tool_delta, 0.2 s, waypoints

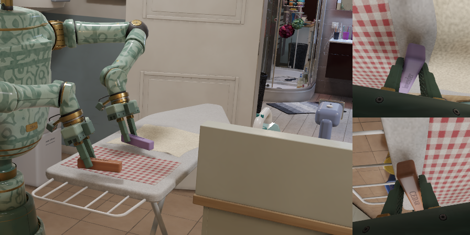R -221 515 1355, 40 91 -8, 19 0 98, 27. L -125 515 1602, 33 91 -25, 61 -1 79, 27. Base. Camera 1438, 2 26 96, 100 -6 0

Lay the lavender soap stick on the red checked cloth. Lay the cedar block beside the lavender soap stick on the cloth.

R475507510485500470491 L486490504514500530491
